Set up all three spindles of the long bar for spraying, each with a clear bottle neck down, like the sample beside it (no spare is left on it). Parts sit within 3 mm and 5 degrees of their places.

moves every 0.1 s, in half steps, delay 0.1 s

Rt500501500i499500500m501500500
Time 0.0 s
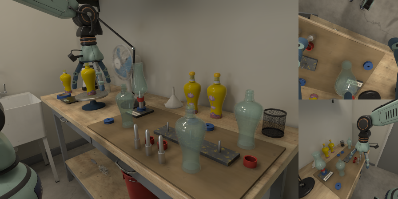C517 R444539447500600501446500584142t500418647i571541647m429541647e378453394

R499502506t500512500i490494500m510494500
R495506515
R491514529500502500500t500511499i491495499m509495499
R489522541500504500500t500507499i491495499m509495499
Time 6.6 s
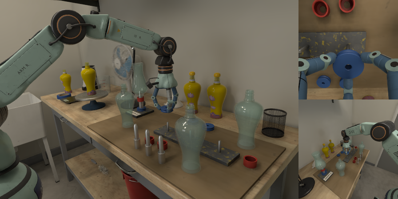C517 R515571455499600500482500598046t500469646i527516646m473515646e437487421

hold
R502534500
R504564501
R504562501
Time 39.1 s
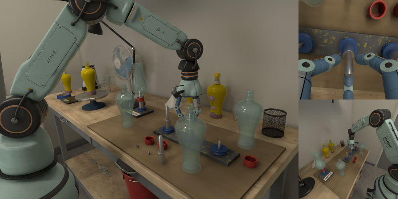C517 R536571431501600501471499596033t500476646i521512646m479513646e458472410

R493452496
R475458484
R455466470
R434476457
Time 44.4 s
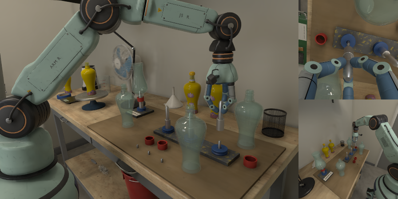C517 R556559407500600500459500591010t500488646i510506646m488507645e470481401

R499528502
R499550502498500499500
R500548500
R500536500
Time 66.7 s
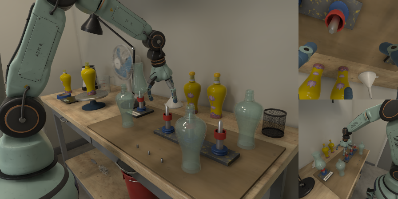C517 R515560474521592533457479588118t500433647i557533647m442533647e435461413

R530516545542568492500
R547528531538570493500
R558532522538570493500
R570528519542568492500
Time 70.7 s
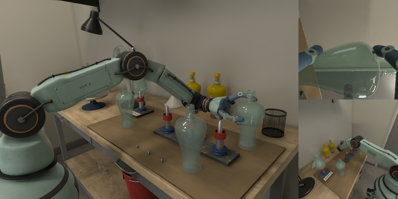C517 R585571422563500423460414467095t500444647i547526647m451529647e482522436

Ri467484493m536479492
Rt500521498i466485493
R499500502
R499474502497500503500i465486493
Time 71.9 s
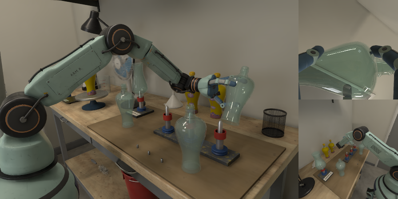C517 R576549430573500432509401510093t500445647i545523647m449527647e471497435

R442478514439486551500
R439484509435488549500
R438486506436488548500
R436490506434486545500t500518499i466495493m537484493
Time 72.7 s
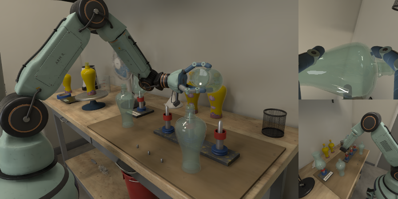C517 R547542435587500451549485586093t500446647i545525647m449528647e449474430

R431496500428486537500
R433498501427486534500t499515498i465494492m537483493
R431498500428486531500
R427500501427486528500
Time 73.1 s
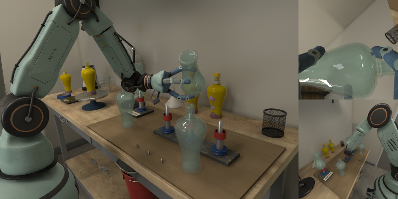C517 R533542435592500461535544583093t500448647i545526647m449529647e440467426

R420500503430488525500
R426500503449492518500t499513499i465494492m538482493
R443498504470496510500t499512499m538482493
R468498503486498504500t499512499
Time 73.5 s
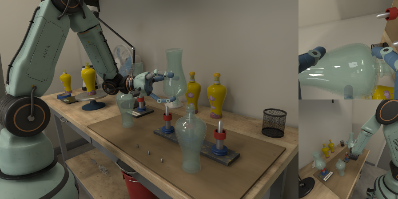C517 R516542436595501469518580557093t500448647i545527647m449530646e433463424

Rt499512499i465494492m538482493
Rt499512499
Rt499512499m538483493
R505500497t499512499
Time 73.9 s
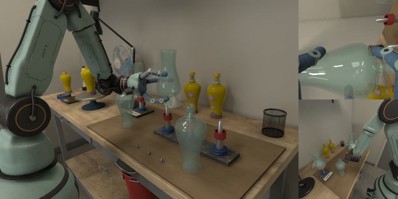C517 R514542436595501470517582554093t500449647i545527647m449531646e432463424

R528502490501500498500t499511499
R556504481499500496500t499511499
R575504474499500496500t499511499m538483493
R578506471497500495500t499511499
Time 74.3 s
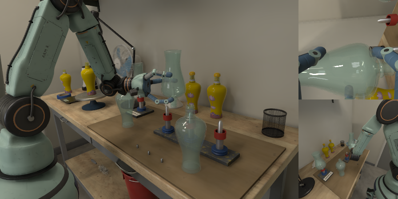C517 R522543433595499469518582554093t500449647i545528647m449531646e438466424

R556512479t499511499i465493492m539483493
R533520489t499511499
R512522495t499511499
R502526499t499511499i465493492
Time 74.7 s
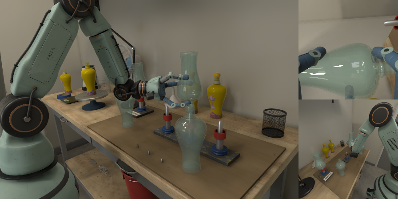C517 R533546430595497469520583553093t500449647i545528647m450532646e444469425

R500534500t499510499
R499542502t499510499
R499542502t499510499
R500538500t498510499m539483493
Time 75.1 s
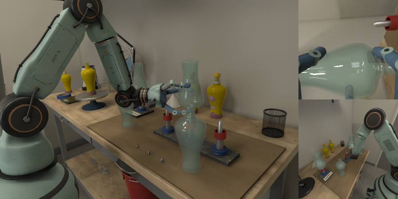C517 R533555430595497470520583553093t500449647i545528647m450532646e451475430

R500534500t498510499i465493492
R500530500t498510499
R500516500t498510499i466493493
Rt498510499
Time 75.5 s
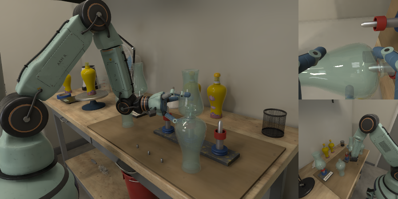C517 R533561430595497470520583553093t500449647i545528647m450532646e454480433

Rt498510499
Rt498510499
Rt498510499
R500502500t499505500i484494498m521492499
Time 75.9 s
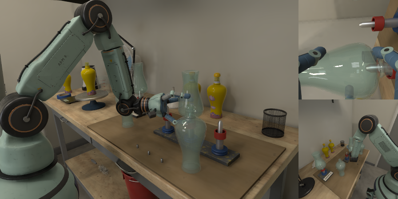C517 R533562430595497470520583553093t500449647i545527647m450532646e455480433

Rt500501500i500500501m500500501
Rt500498500i502502500m498501500
Rt500496500i503503500m497502500
Rt500487500i509506500m492505500
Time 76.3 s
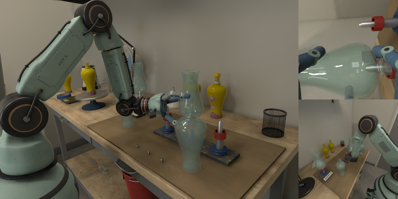C517 R533562430595497470520582553097t500447647i547527647m447532647e455480434

Rt500483499i512507499m487506499
Rt500488499i510505499m492503499
Rt500495499m500498499
Rm504497500
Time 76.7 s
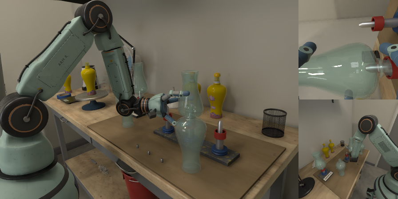C517 R533562430595496470520583553123t500431646i558534647m438537646e455480434

hold
hold
hold
R493500502
R482500505
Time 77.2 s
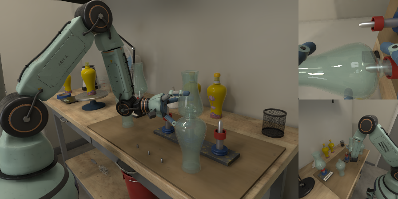C517 R533562430595496470520583553121t500432646i559534646m441535646e455480434

R461500511
R440500520
R428500524
R428500524
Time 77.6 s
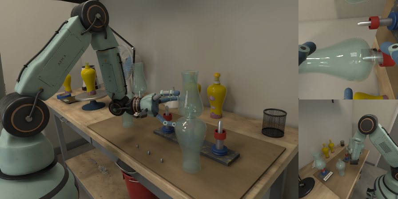C517 R521562434595497470520583553121t500432646i559534646m441535646e449479438

R442500518
R464500510
R484500506
R495500503
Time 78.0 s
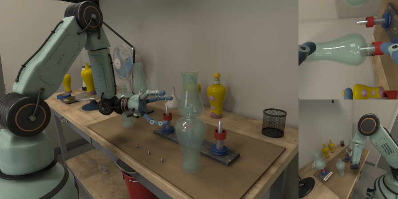C517 R512562436595496470520583553121t500432646i559534646m441535646e444478442

hold
hold
R472498508t500503501i496498501m504497501
R442494518t500506501i491495501m509494501
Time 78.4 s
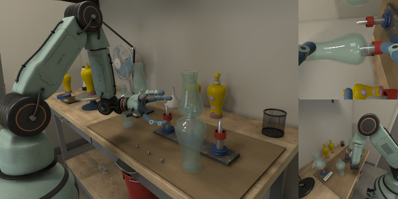C517 R510562437595497470520583553120t500432646i559534647m441534646e443478442

R418486530t500502501i497498501m503498501
R407478533t500499500i502501500m498501500
R402474535
R404472536i503502499
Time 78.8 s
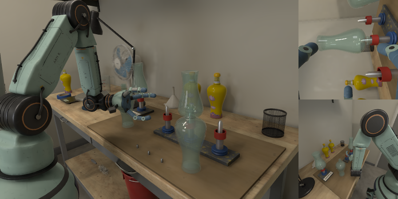C517 R490558444595497470520583553116t500434647i557533647m443533647e429474446

R403472538
R402474540
R402478542498494499500
R403486544498484501500
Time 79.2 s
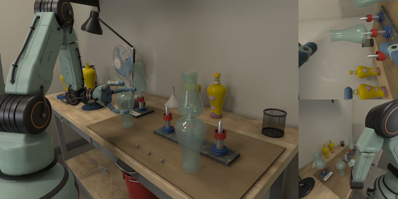C517 R469552453596497472518583553118t500433647i558534647m442533647e414471446

R407498547495476503500
R412514551495472503500
R424538559493468504500
R439558563493468504500
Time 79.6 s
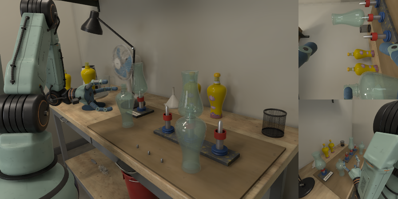C517 R451554462599498489508585553118t500433647i558534647m442533647e403471447

R463572566493470502500
R484574568493474502500
R506558556497484503500
R521536542499494502500
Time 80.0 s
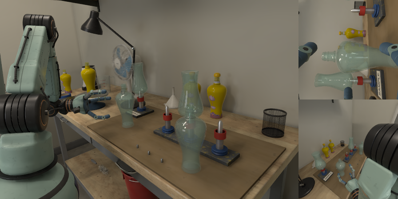C517 R445570479600500510496587549118t500433647i558534647m442533647e395485461

R516516522
R507506506
hold
hold
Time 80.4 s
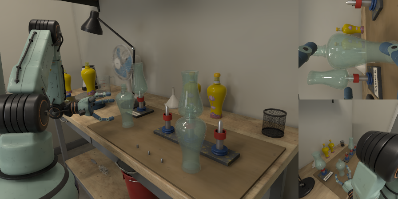C517 R447572481599500510495587548118t500433647i558534647m442533647e396487463

R522496502
R545494503
R559496505
R561500506t500507500i496497500m504498500
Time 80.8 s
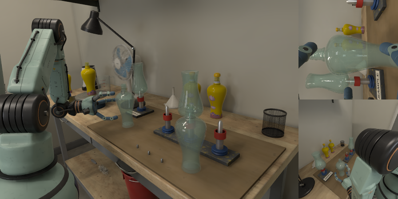C517 R456572482599500510495587548118t500433647i558534647m442533647e403486463

R551500505
R536500505500498500500i495497500
R520500502i495497500m504498500
R510500501i499500500m504498500
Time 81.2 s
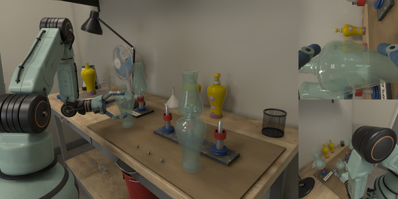C517 R464572483599500511495587548107t500440647i554531646m446531647e410486463

hold
R502498501t500502500
Rt500501500i493497501m504498500
R500500500t500510500i482490500m515491500
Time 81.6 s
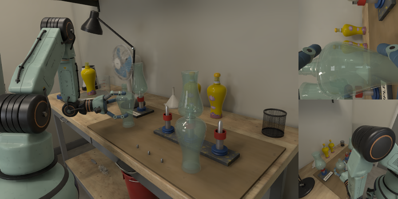C517 R465571483599500511495587548104t500441647i554531646m449530647e410486462

Rt500519499i470483497m527484497
Rt500525497i464480493m534480493
Ri466484494m534480493
Rt500523497i469489494m535480492
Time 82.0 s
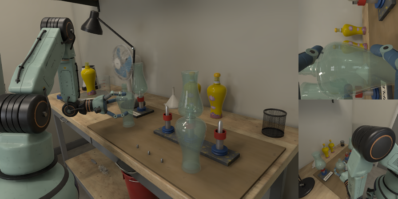C517 R465572483599500511495587548093t500445647i547523647m451528647e410486462

Ri470490494
Rm535480492
Rm535479492
R500496500
R501476498508502500500
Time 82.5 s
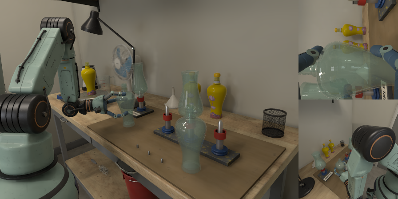C517 R465571483599500511495587548093t500445647i546524647m450528647e410485462

R501452498518502501500i469490494m534479492
R504448493543504504500
R508454488565506505500m533478493
R513464485575506506500
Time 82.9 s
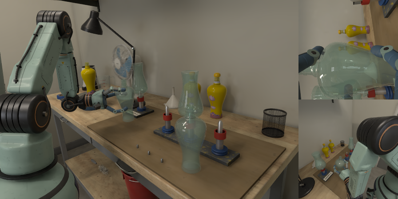C517 R465563482600500509494574567093t500447647i546525647m450529647e411478454

R513470485575506506500
R514474481576508504500i469490494m534477492
R514476481577508502500
R516478480577506502500
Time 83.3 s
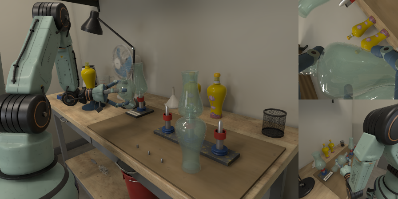C517 R468557478600500504496525597093t500446647i546525647m450528647e412473449

R518478480575506502500
R519478479575508500500
R519480479577508500500
R521480479578506498500i469491494m534477492
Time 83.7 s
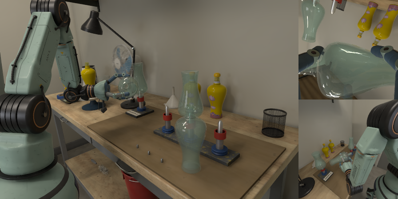C517 R472552474600500499501469595093t500446647i546525647m450528647e415470444

R521480477578506496500
R523482478576506496500
R523482480576508496500
R525482480576508496500t499521497i470492494
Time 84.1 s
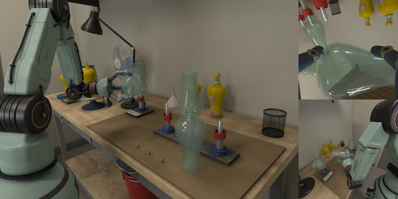C517 R478548469600500494503422562093t500446647i546525647m450527647e417467440

R525482480577506494500
R525484480575506493500
R527486481576506491500
R530486482574506491500t499522498i472493495m535481493
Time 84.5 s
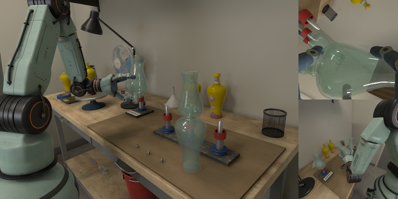C517 R483545464599500489501400509093t500445647i544525647m449526647e420465435

R536486484572506490500
R542488485557506492500
R541490487537504494500
R526494491520502498500t499522498i475492496m537483493
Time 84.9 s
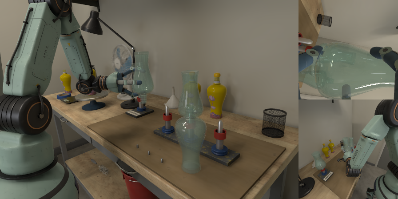C517 R492542461599500485494407463093t500445647i543525647m448525647e423464432

hold
hold
Rt499522498m538483493
Rt499522498
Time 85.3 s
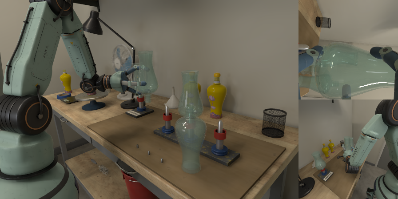C517 R494542460599500484493409458093t500445647i544525647m448526647e423464432

Rt499521498i475491496
R515500498t499521498
R543500494t499521498i475491496m538482492
R569500492499500498500t498521498m539481492
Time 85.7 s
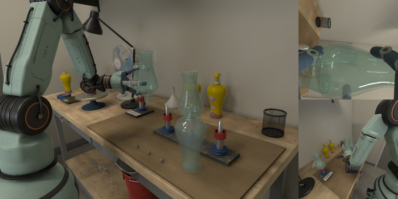C517 R496542460599500484493409458093t500445647i544525647m448526647e425464431

R583502489t498521498i476492496
R569506492t498521498
R543514494t498521498
R520522498t498521498
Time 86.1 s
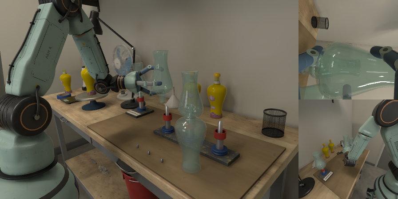C517 R512543458599499484492409459093t500445647i545525647m449527647e432467432

R506524500t498521498
R500530500t498521498
R498538499t498521498m539482492
R500544500t498521498i475492496
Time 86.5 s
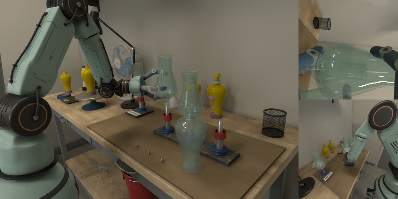C517 R513550458599499484492409459093t500445647i545525647m449527647e436471437

R500540500t498521498
R500536500t498521498
R498532499t498521498
R498522499t498521498
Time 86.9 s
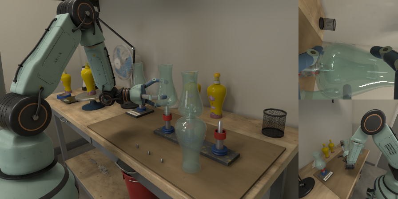C517 R513559458599499484492409459093t500445647i545525647m449527647e440477443

R500510500t498521498
Rt498521498
Rt498521498
Rt498521498
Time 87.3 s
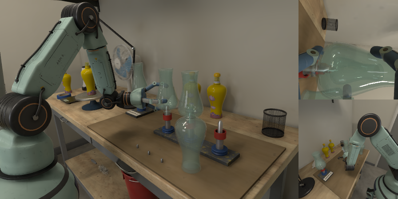C517 R513561458599499484492409459093t500445647i545525647m449527647e440478444

R498500499t499510500i487496499m521490499
Rt500499500i500500501m500500501
Rt500498500i502501500m498501500
Rt500496500i503503500m497502500
